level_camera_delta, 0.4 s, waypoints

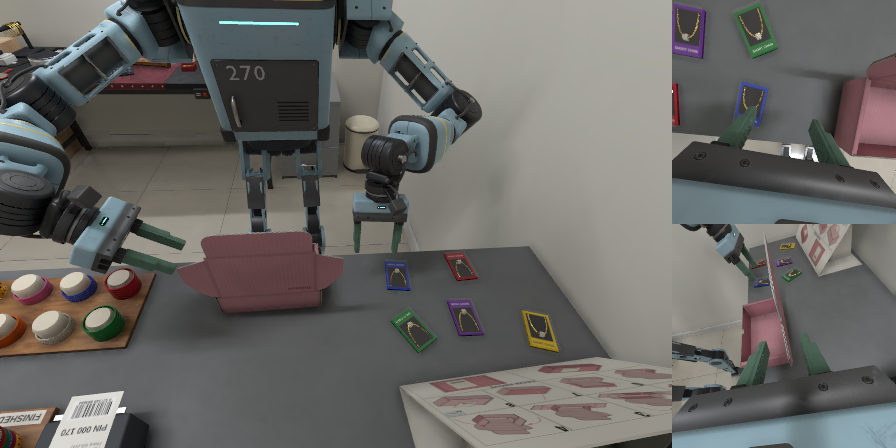R -266 409 337, 81 58 6, 9 -1 -100, 44. L 107 510 457, 1 95 -31, -100 1 1, 74. Base. Camera 1374, 2 69 72, 100 -3 0

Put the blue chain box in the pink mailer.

R500500500 L558498505512505501500 B500500500
